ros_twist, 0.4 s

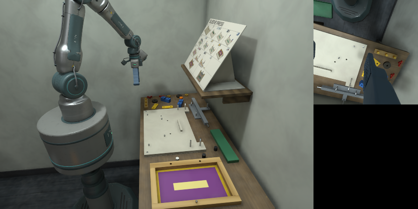R 336 292 1057, 0 0 -100, 0 100 0, 90. Base. Camera 404 -854 1491, 4 88 -48, 100 -7 -6

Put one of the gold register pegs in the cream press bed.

twist: {linear: {x: 0.022, y: 0.088, z: 0.030}, angular: {x: 0.02, y: -0.08, z: 0.94}}
gripper: {position: 0.038}
cmd_vel: {linear: {x: 0.000, y: 0.000}, angular: {z: 0.000}}
